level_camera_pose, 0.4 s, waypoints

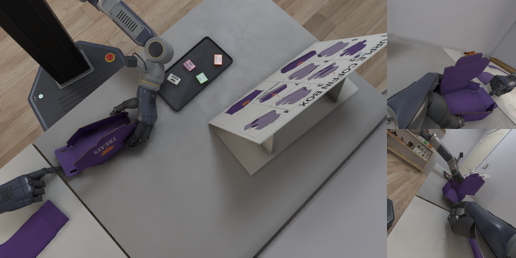R -423 923 87, 30 94 16, 83 -34 43, 0, tips 33 78 95, 29 110 121, 5 40 64, -10 37 59, -22 38 54. L -202 879 236, -76 50 -41, -47 0 88, 80, tips 15 1 124, 21 -93 125, 4 -94 125, -12 -90 122, -27 -92 108. Base. Camera 916, 0 97 26, 100 0 0
R394731272530594516583466543000t500500500i500500500m500500500r500500500l500500500 L450720309424550459453500588080t500500500i500500500m500500500r500500500l500500500 B500500500

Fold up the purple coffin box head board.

R395732272530594516583466543000i499501500l501500501 L449720309424550459453500588076t499497500l500501500
